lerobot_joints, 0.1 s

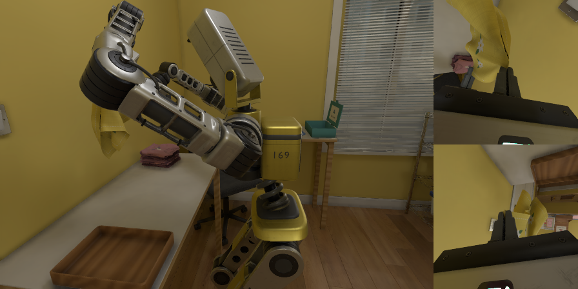R joints 109 57 -73 112 105 -65 -14, 453 -114 1188, 49 61 -62, -87 36 -33, 2. L joints 129 28 -76 91 97 -85 -12, 458 35 1298, 63 -35 -70, 78 24 58, 2. Torso joints 369. Base. Camera 16 755 1302, 14 -95 -29, -99 -14 -4
{"right_j1.pos": 108.7, "right_j2.pos": 56.8, "right_j3.pos": -72.6, "right_j4.pos": 112.2, "right_j5.pos": 104.6, "right_j6.pos": -65.0, "right_j7.pos": -13.9, "right_grip.pos": 2, "left_j1.pos": 128.9, "left_j2.pos": 28.3, "left_j3.pos": -75.8, "left_j4.pos": 91.0, "left_j5.pos": 96.8, "left_j6.pos": -84.6, "left_j7.pos": -12.4, "left_grip.pos": 2, "t1.pos": 368.8, "forward.pos": 0.0, "left.pos": 0.0, "turn_left.pos": 0.0}

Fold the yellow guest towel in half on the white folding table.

{"right_j1.pos": 108.7, "right_j2.pos": 56.8, "right_j3.pos": -72.6, "right_j4.pos": 112.1, "right_j5.pos": 104.6, "right_j6.pos": -65.1, "right_j7.pos": -13.9, "right_grip.pos": 5, "left_j1.pos": 129.0, "left_j2.pos": 28.3, "left_j3.pos": -75.8, "left_j4.pos": 90.9, "left_j5.pos": 96.8, "left_j6.pos": -84.8, "left_j7.pos": -12.4, "left_grip.pos": 0, "t1.pos": 368.8, "forward.pos": 0.0, "left.pos": 0.0, "turn_left.pos": 0.0}
